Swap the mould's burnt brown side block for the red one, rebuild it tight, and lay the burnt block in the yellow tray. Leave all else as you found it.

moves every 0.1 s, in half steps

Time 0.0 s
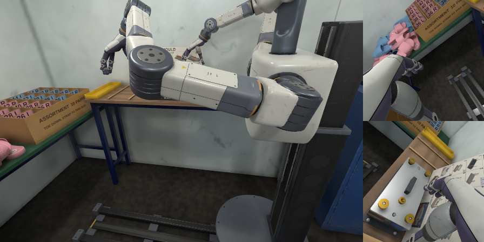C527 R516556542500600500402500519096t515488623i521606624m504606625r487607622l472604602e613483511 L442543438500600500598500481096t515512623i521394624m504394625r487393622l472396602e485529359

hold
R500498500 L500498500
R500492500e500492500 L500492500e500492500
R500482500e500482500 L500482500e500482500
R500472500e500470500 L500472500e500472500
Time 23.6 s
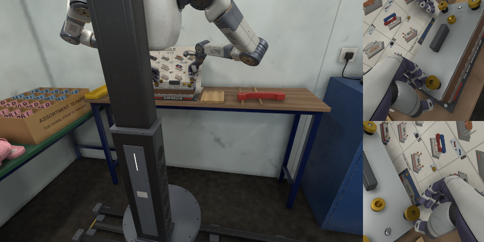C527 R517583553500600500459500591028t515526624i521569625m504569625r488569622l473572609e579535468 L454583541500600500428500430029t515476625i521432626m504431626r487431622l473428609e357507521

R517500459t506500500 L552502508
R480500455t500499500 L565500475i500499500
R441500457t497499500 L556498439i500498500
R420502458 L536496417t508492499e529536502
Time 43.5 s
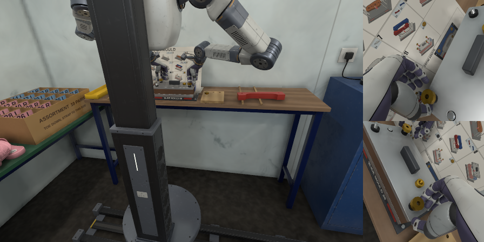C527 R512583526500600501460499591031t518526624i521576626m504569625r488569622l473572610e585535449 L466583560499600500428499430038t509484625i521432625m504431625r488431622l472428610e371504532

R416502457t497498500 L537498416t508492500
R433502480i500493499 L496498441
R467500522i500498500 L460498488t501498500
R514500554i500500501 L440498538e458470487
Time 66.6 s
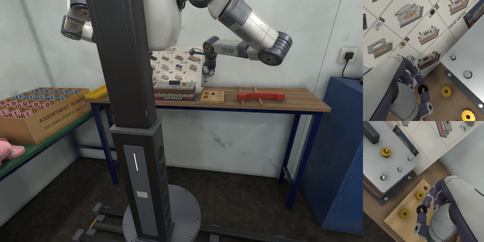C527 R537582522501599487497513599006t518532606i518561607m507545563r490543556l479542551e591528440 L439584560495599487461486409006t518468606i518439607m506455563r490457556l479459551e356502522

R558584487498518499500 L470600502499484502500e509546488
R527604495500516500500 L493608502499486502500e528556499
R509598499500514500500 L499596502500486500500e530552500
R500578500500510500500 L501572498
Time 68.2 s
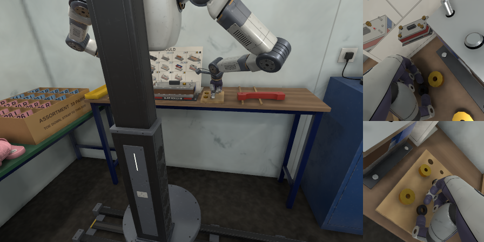C527 R544606520499599486510514599013t518527606i518566606m507545563r490543556l479542551e586534434 L435610560496599487473486405014t517473606i518434607m506456565r490457557l478459552e362515521

Lm500500506r500501504l500501503
Ri499502501 Lm500500506r500503504l501501505
R500492500 L500490500m500501505r500503504
R500474500 L500474500i500499501m500501504r500501504l500501504
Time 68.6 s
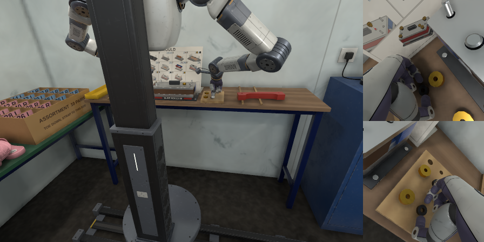C527 R544605520499599486510514598015t518526606i517568607m507545564r490543557l478542552e586534434 L435609560496599487473486405014t517474606i517433607m506456572r490460563l479461558e362515521

R502452501m500499503r500499502l500499502 L500452500r500499503l500500502
R500434500t499500500m500499505l500498503 L500436500r500500502l500500501
R500434500m500500506r500497504l500500503 L500434500r500500502
R500446500m500500506r500499503l501499504 L500446500e486468503
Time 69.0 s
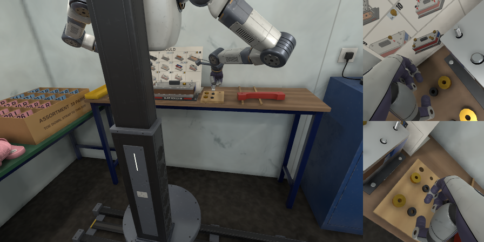C527 R544593520499599486510514599015t517526606i517568607m507544570r490541561l478541555e590530435 L435597560496599487473486405015t517474606i517432608m506457574r490460566l479461559e358510520

R500464500m500499505l501499504 L500464500
Rr500500502
Rr500500502l500500502 L500496500
Rr500500502l500500502
Rr500500502
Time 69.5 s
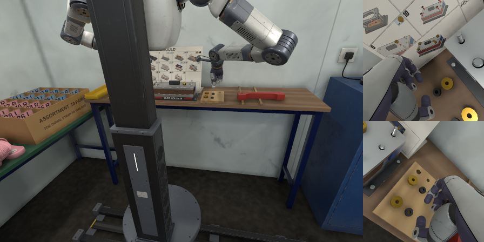C527 R544590520499599486510514598014t517526606i517568607m507543574r490541564l479539559e591528435 L435594560496599487473486405015t517474606i517432608m506457574r490460566l479461559e357507521

R500500500r500500502
Lt501503504i499496505m500500504
Lt501512514i500485515m499496523
Lt501526517i503472516m499473543
Lt499532511i506470509m500448544
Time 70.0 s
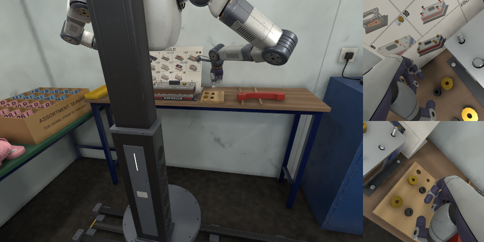C527 R544590520499599486510514599014t517526606i517568607m507543574r490541566l479539560e591528435 L435594560496599487473486405039t518487620i517414623m505451600r490460566l479461559e357507521

Lt499525503i506480501m501445525
Lt498512499m501466506
Lt498504499m501484500
hold
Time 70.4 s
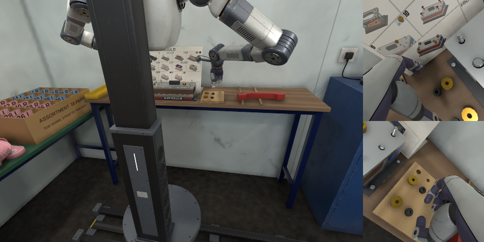C527 R544590520499599486510514599014t517526606i517568607m507543574r490541566l479539560e591528435 L435594560496599487473486405096t516511623i523394624m506397625r490460566l479461559e357507521

hold
Ri500500501
Rt500497505i500505507m499500506
Rt500486515i501517516m498507526
Rt501473517i501530515m498532545
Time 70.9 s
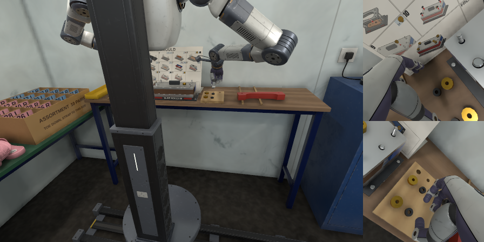C527 R544590520499599486510514599023t517521613i517576617m507543584r490541566l479539560e591528435 L435594560496599487473486405096t515512623i523394624m506394626r490460566l479461559e357507521

Rt499468510i505529507m497557541
Rt499477502i506515501m501552522
Rt498488499i505507499m504532505
Rm503512500
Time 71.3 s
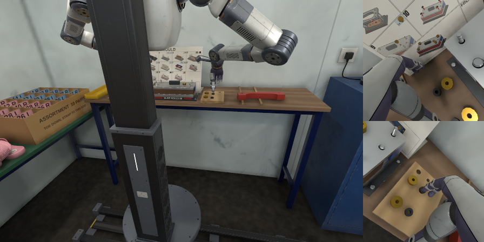C527 R544590520499599486510514598096t516489623i523604625m505602626r490541566l479539560e591528435 L435594560496599487473486405096t515512623i523394624m506394626r490460566l479461559e357507521

hold
hold
Rt499508501i500488501m500492500 L500488500t500492501i501508501m500508499
Rt499516501i500484501m500488500 L500476500t500489501i501512501m500512499
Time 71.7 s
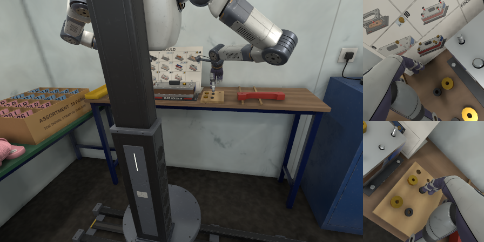C527 R544590520499599486510514598091t515493624i523598625m506601625r490541566l479539560e591528435 L435592560496599487473486405093t515507624i524400626m506399625r490460566l479461559e357507521

Rt500515501i500486501m500488500 L502460501503498499500t500485501i500513500m500512500
Rt500512500i500488500m500488500 L505450498505498498500t500487500i500511499m500513500
Rt500513500i500488500m500488500 L513442494505498498500t500488500i500512500m500512500
Rt500513500i500489500m500488500 L524438492507498498500t500487500i500513500m500512500
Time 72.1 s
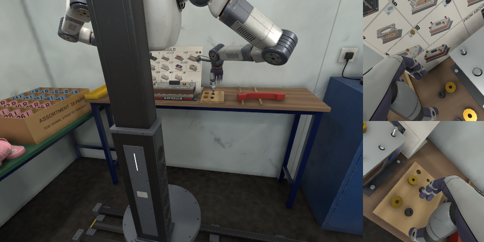C527 R544590520499599486510514599056t515511624i524581625m506585625r490541566l479539560e591528435 L436582559497599490474489404060t515491624i524416625m506415625r490460566l479461559e355504520

Rt500511500i500495500m500488500 L538444488507496498500t500487500i500513500m500512500
Rt500503500i500495500m500495500 L550454484507496498500t500490500i500512500m500512500e527498525
Rt500502500m500495500 L562470482506496500500t500491500i500505500m500511500
Ri500498500m500498500l500500499 L567482480506498500500t500498500i500504500m500505500
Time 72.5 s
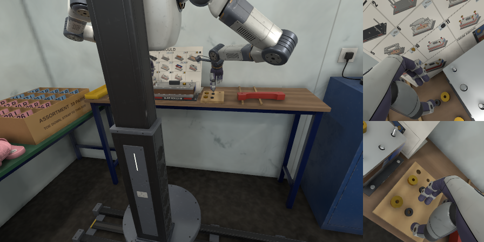C527 R544590520499599486510514598042t515518625i524575626m506576626r490541566l479539560e591528435 L447574556498600495476494403034t515478625i524429625m506430625r490460566l479461559e359504524

Rt500507499i500497499m500496499r500500498l500500498 L570492477505498498500t500497500i500503500m500503500
Rt500502500i500499500m500499500r500499500l500499500 L568498478505498498500t500499500i500501500
Rl500500501 L570502478504498499500t500494499i500502500m500503500r500500498l500500499e566526530
Rt500498500i500501500 L570502478504498499500t500498500i500501500m500501500r500500499l501500500e570522530
